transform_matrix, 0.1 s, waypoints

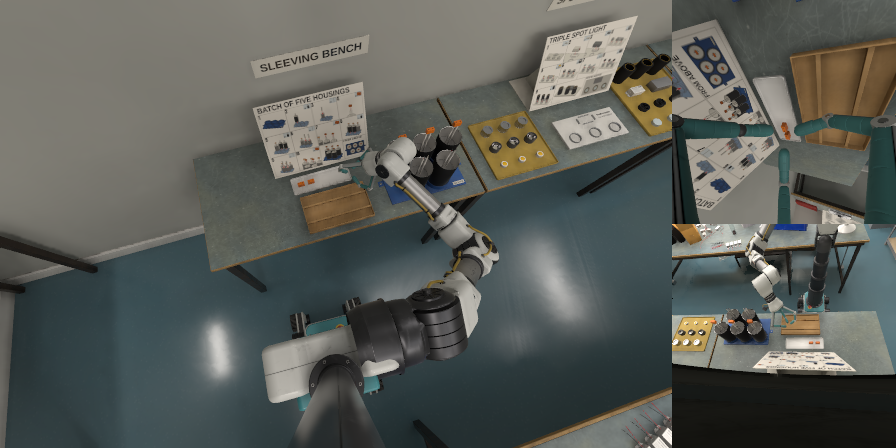R 615 -209 116, 35 46 -81, -80 60 -1, 31, tips 0 -22 168, 19 11 168, -19 11 167. Base. Camera 34 -25 1158, 35 -8 -93, -24 -97 -1
matrix: -0.482 -0.802 0.353 0.615 -0.656 0.597 0.461 -0.209 -0.581 -0.010 -0.814 0.116; gripper: 0.031; thumb: 0.000 -0.022 0.168; index: 0.019 0.011 0.168; middle: -0.019 0.011 0.167
base: 0.000 0.000 0.000

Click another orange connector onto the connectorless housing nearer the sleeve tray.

matrix: -0.326 -0.937 0.125 0.637 -0.881 0.349 0.319 -0.151 -0.343 -0.006 -0.939 0.081; thumb: 0.000 -0.021 0.168
